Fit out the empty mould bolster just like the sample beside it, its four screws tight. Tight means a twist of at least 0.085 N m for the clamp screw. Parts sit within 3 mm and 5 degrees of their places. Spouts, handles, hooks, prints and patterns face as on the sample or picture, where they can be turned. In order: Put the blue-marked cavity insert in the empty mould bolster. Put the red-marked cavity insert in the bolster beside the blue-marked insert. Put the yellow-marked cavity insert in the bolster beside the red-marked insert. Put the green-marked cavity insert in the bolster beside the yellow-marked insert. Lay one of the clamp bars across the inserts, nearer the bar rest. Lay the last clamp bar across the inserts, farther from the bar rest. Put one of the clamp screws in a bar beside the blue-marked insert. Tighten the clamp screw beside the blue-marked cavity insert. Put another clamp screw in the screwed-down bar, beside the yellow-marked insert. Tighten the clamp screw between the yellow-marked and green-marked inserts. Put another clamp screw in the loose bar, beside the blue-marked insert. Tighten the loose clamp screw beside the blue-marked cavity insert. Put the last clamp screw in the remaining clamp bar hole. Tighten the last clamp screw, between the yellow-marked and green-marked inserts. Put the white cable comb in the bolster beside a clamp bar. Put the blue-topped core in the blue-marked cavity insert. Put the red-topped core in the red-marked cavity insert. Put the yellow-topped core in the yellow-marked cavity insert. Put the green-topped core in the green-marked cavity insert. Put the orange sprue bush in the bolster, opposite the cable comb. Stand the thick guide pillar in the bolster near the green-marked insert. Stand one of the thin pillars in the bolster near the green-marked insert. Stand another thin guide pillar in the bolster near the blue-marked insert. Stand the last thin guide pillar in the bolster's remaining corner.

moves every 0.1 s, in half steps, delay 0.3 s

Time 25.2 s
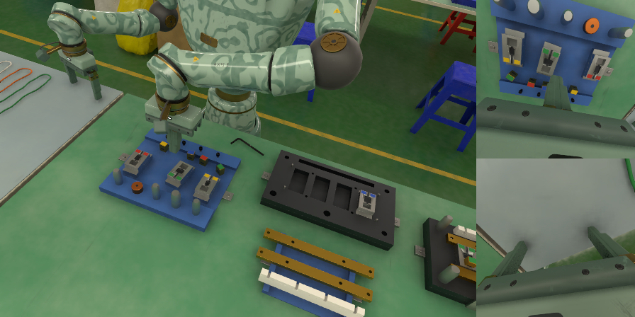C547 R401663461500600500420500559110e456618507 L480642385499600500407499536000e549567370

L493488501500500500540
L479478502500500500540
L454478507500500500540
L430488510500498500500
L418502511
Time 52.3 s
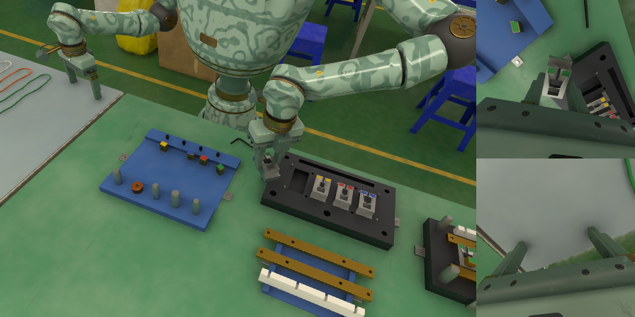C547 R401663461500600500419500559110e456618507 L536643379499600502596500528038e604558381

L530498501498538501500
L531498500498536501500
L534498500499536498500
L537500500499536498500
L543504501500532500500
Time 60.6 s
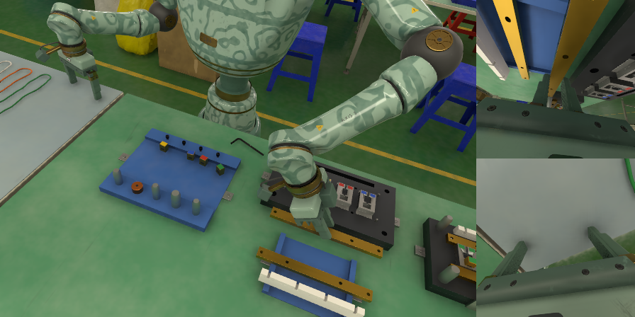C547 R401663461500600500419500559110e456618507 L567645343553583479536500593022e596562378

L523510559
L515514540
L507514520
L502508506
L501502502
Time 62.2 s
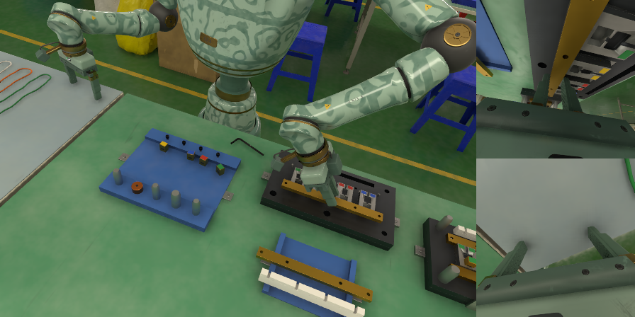C547 R401663461500600500419500559110e456618507 L574650362553582480536499593022e603561382

L500506503
L500504503
L498502501
hold
hold
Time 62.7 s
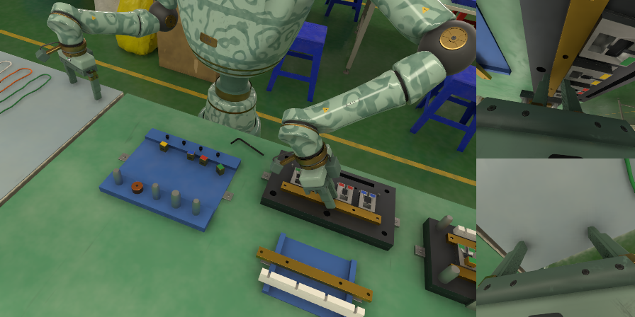C547 R401663461500600500419500559110e456618507 L574653362553582480536500593022e602563382

L500498500
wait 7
L500500500500500500510
L500500500500500500509
hold
hold
hold
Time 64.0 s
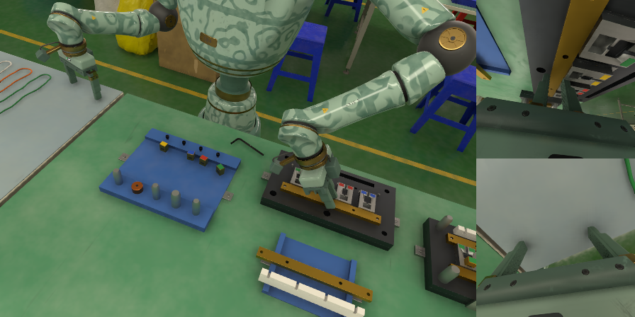C547 R401663461500600500419500559110e456618507 L574653361553582480536499593032e602563382

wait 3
L501498502
L500482500
L496464493
L487458466
L474464435
L465478409
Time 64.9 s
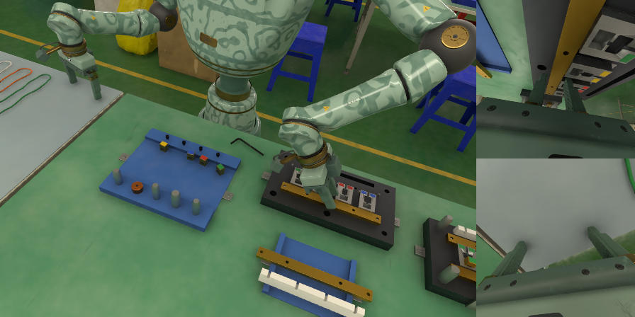C547 R401663461500600500419500559110e456618507 L574649361553582480536500593031e603561382

L461490394
L459496393
L462500399
L466506413498500501500
L472510429
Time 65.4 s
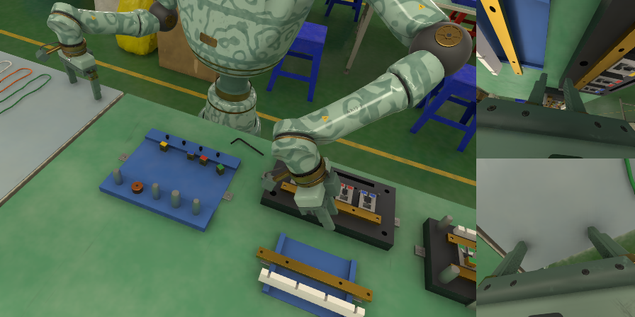C547 R401663461500600500419500559110e456618507 L565644337553582481535499594031e593563376

L480514449
L489516468
L496514485
L499510496
hold
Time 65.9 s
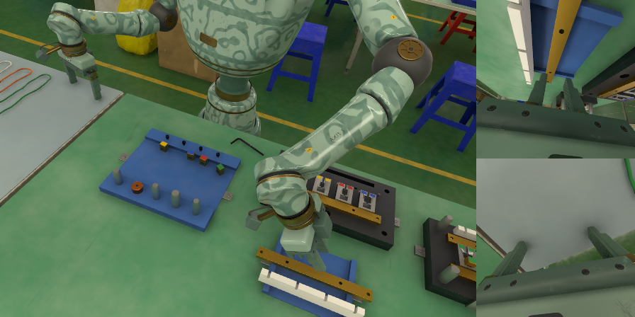C547 R401663461500600500419500559110e456618507 L559647320553583481535499594031e579569373

hold
L500502500
L500514500
L498526501
L501530502
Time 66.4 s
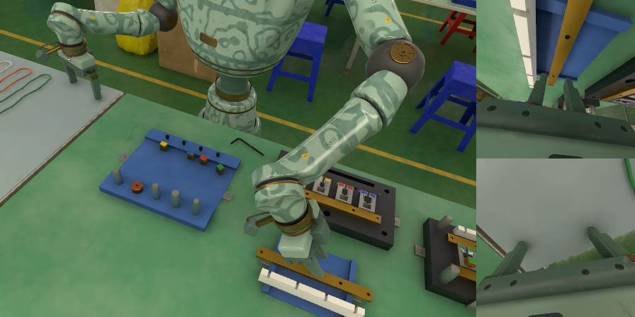C547 R401663461500600500419500559110e456618507 L558648319553582480535500594031e578569373

L501530502
L498524501
L500514500
L501506502
hold
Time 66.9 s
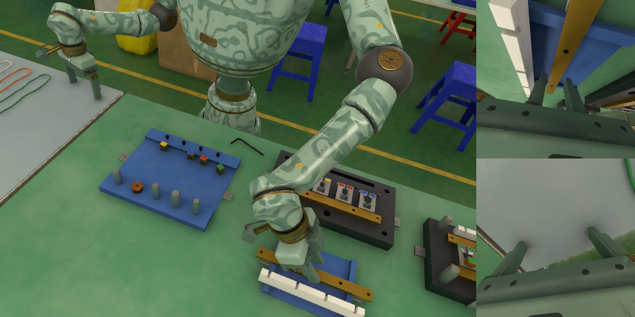C547 R401663461500600500419500559110e456618507 L558656319553582480535500594031e574573374

L500500500
hold
hold
L500498500500500500470
hold
hold
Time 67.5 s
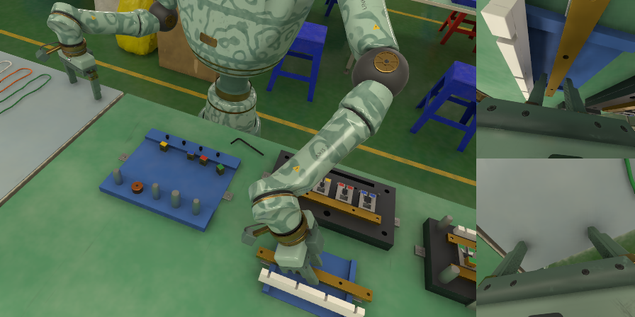C547 R401663461500600500419500559110e456618507 L558657319553582480535500594031e574574374

hold
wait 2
L501482504
L503462510
L510444528e549460496
L520438551
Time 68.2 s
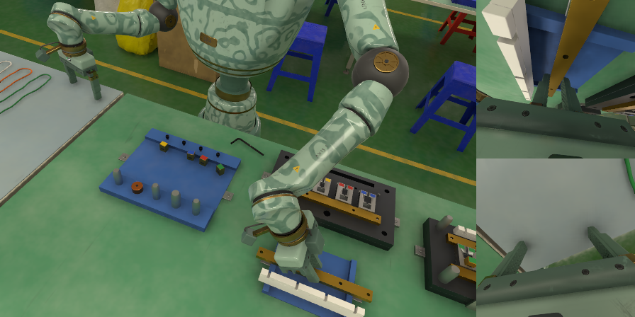C547 R401663461500600500419500559110e456618507 L558656320553583480535500594022e575573374

L529448575
L533466589
L536482595
L537492597
L537496597
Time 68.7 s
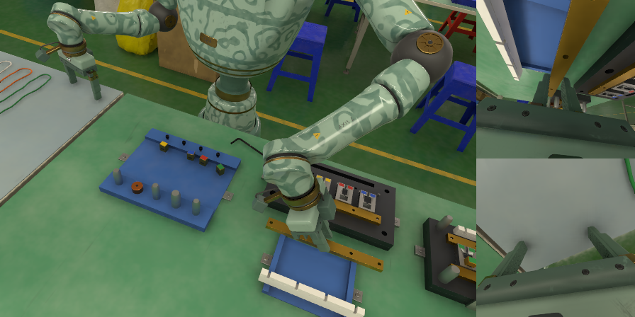C547 R401663461500600500419500559110e456618507 L564643335553583480536500593022e592563376

L537496597
L537498600
L536502598
L535504591
L530508579
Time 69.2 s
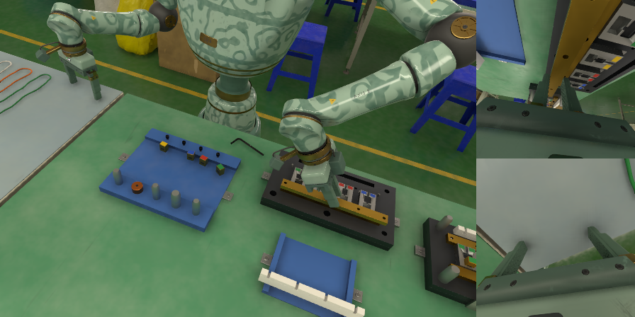C547 R401663461500600500419500559110e456618507 L574643361553583480536500593022e605558383

L523514562
L515516542
L508514522
L502510509
L500504503
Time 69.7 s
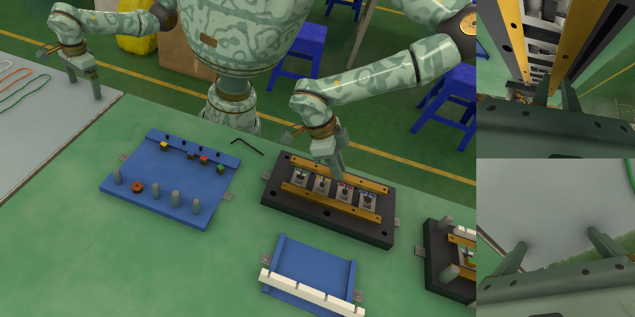C547 R401663461500600500419500559110e456618507 L581646379553582480535500594022e610557387

hold
L500498500
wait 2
L500502500
L500506500
L500508500
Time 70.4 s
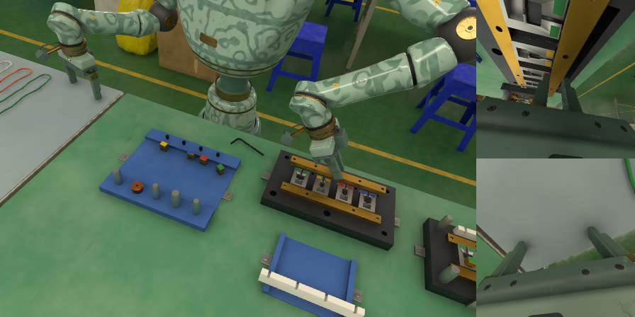C547 R401663461500600500419500559110e456618507 L582648380553583481535499594022e610558387

L498506501
L498504501
L498504501
L501506502
L501506502
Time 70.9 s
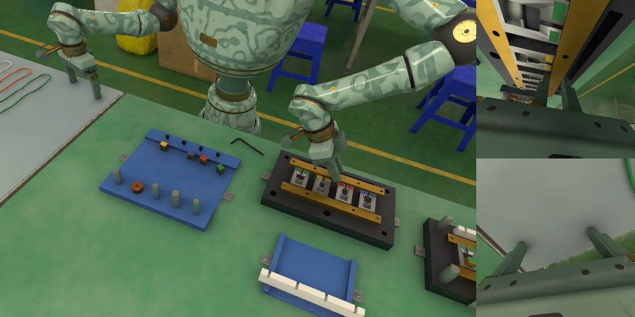C547 R401663461500600500419500559110e456618507 L581651380553583481535499594022e609560386

L498506501
L498504501
hold
hold
L500502500500500500510
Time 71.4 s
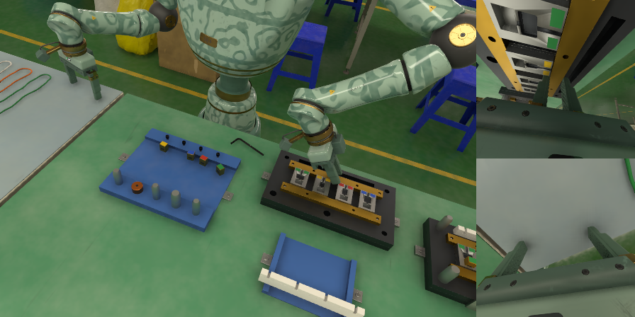C547 R401663461500600500419500559110e456618507 L582653380553582480535500594022e608561386

L500502500500500500509
hold
hold
hold
hold
hold
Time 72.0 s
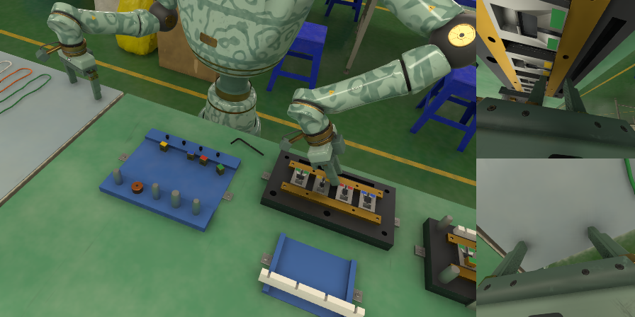C547 R401663461500600500419500559110e456618507 L582653380553582480535500594031e608561386

hold
L498490501
L498472501
L484460506500494503500
L453456513497486505500
L417466523493466514500
L391482529489438525500e450522469
L376496533487420532500e443524467
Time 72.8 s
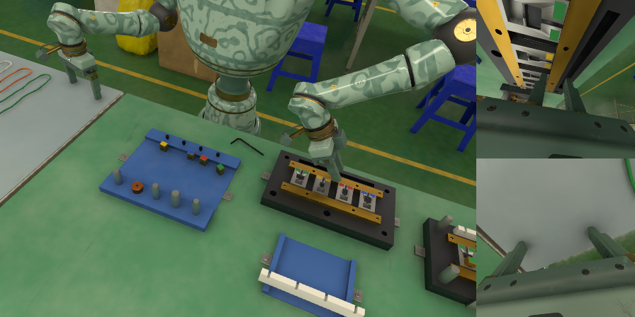C547 R401663461500600500419500559110e456618507 L579647381553583482532501595031e608559386

L372502532484414534500
L371504533486414536500
L370502531484412537500
L371504530484414537500
L371506527486416536500
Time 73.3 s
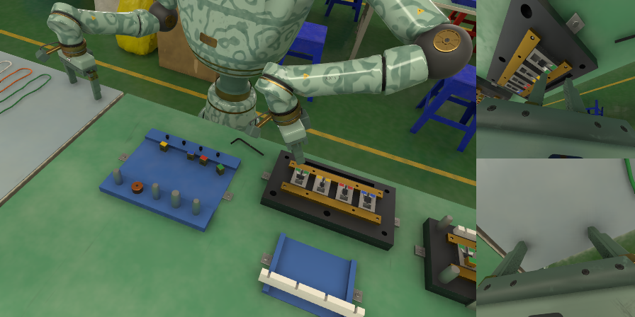C547 R401663461500600500419500559110e456618507 L548643389536593500468512594031e594566378

L383508525487426532500
L400512521489444525500
L424518515493464516500
L448524510496484508500
L471524506
